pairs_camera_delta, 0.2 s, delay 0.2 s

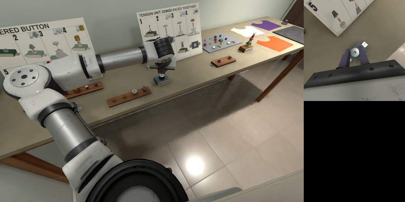R 53 -164 654, 8 2 100, 99 10 -8, 26. Base. Camera 1351, 0 -64 -77

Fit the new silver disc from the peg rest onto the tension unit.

position x=+1 y=-5 z=+9 rotation rx=+0.1 ry=+0.0 rz=+0.0 grip=-26
